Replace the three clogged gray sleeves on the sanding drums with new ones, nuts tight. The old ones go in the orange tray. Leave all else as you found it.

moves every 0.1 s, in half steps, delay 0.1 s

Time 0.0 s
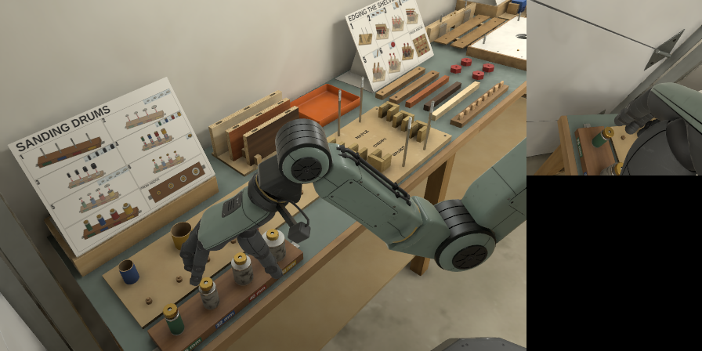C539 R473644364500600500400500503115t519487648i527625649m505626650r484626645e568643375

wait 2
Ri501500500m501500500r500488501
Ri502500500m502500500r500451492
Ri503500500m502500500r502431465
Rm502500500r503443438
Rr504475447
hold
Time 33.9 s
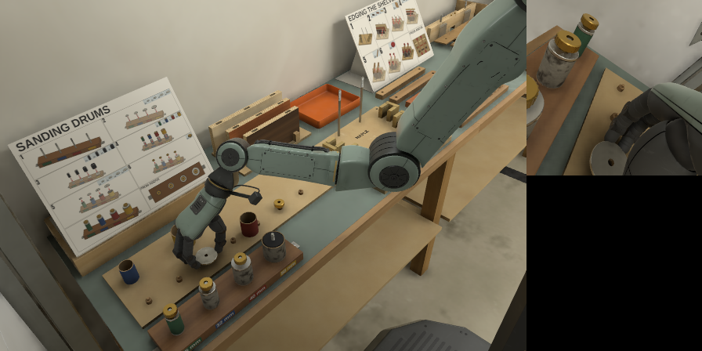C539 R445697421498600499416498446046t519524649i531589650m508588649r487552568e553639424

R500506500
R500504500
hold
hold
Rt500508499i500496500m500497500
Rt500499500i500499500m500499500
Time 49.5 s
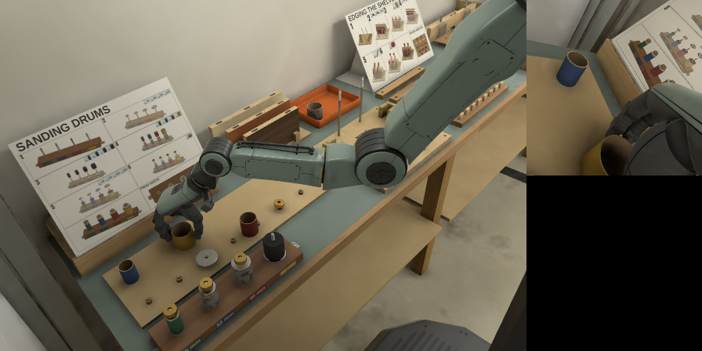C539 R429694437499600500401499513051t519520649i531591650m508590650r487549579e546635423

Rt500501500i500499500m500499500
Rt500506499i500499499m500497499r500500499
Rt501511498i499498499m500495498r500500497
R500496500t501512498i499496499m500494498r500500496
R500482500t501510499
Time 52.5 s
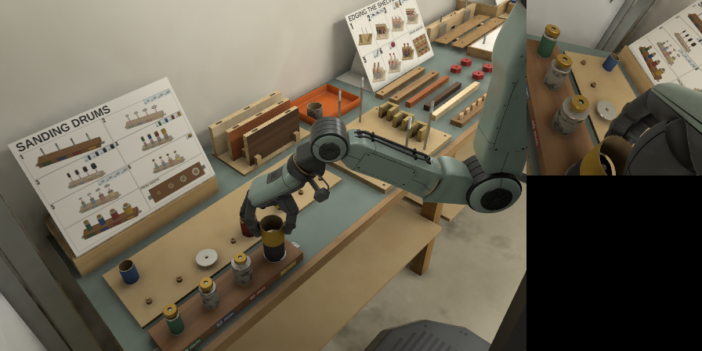C539 R487676419498600500401498513047t519522649i531587650m508588650r487552568e599649414

R500504500500522500500
R500504500500522500500
R500504500500522500500
R500502500500520500500
R499502502502512501500
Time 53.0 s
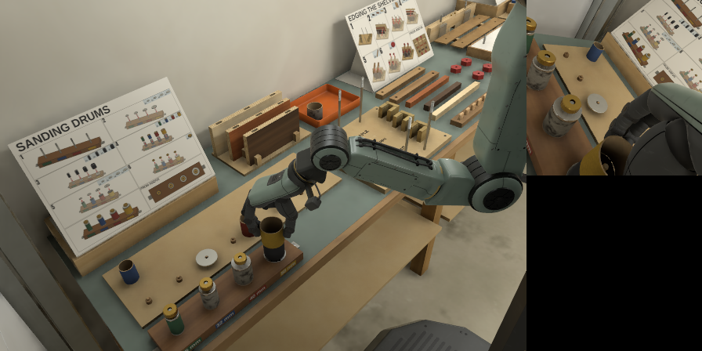C539 R487677419498600500405498532047t519522649i531587650m508588650r487552568e599649414

R500500500
hold
hold
R500514500
R500530500
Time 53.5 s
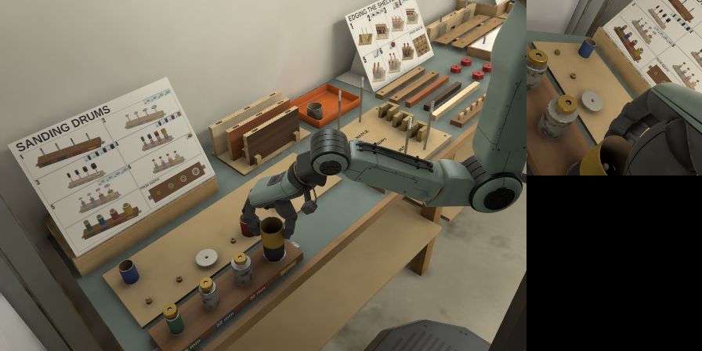C539 R487677419498600501407498537047t519521649i531587650m508588650r487552568e599649414

R500536500
R499536502
R499536502
R500532500500500500500
R502518501
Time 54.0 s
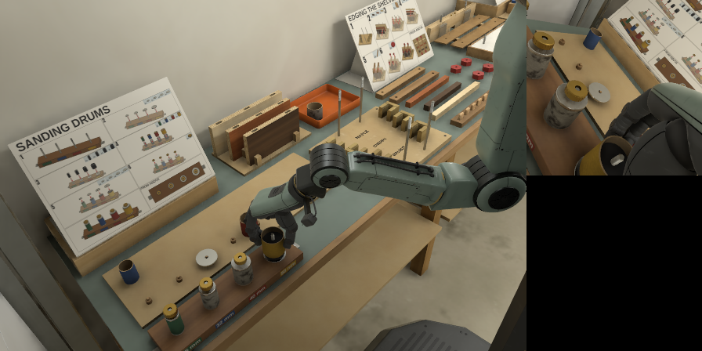C539 R487686419498600501407498537047t519521649i531587650m508588650r487552568e601649415

R500506500
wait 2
Rt501508499i500496499m500496499
Rt500503500i500499500m500499500
Rt500499500i500501500m500501500
R500498500
R500486500t500499500i500501500m500501500
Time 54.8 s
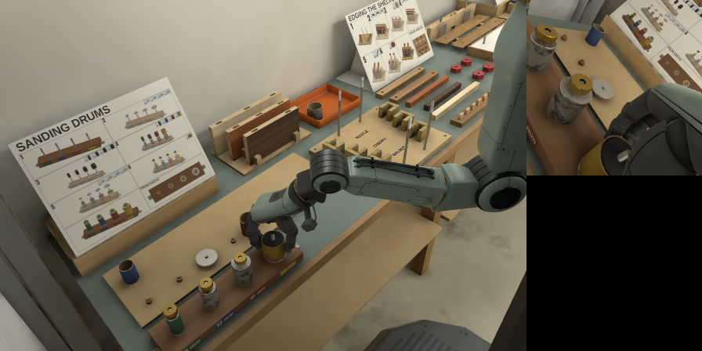C539 R487689419498600501407498537049t519520649i531588650m508589650r487552568e602649415

R500468500t500499500i500501500m500501500
R498442499t500497500i500503500m500503500
R489426501500494500500t500496500i500506500m500505500r500498503
R460444502498472499500t500497500r500499506
R425470505499450497500t501500500r500499506
